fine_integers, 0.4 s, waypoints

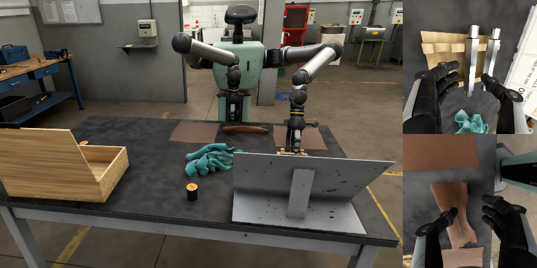R 307 -27 73, -4 1 -100, -99 12 4, 46, tips 0 -32 145, 23 31 147, 0 31 146, -23 31 147. L 672 230 66, 44 -5 -90, 89 -10 45, 41, tips 0 30 145, 23 -29 147, 0 -29 147, -23 -29 146. Base. Camera 1679 -106 666, -88 -7 -46, -6 100 -3
30659,-2723,7313,20638,-23386,-536,4577,0,-3239,14506,2303,3102,14679,0,3108,14641,-2303,3118,14659,67245,23041,6566,20588,18440,4312,4144,0,3027,14489,2303,-2878,14660,0,-2887,14666,-2303,-2895,14637,0,0,0

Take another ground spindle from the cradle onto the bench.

30647,-2717,7307,20642,-23387,-545,4585,0,-3264,14514,2303,3056,14671,0,3143,14647,-2303,3101,14707,68742,22760,3646,20561,18424,4338,4140,0,3040,14463,2303,-2887,14654,0,-2878,14672,-2303,-2963,14690,1,-2,-1
